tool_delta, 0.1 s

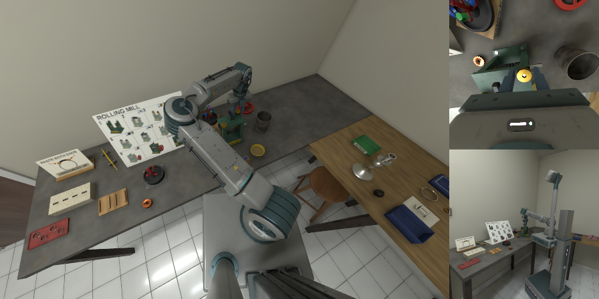R 72 587 610, 0 100 0, 93 0 36, 39. Base. Camera 1565, 0 85 53, 100 0 0

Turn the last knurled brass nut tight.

R499500501500500441499
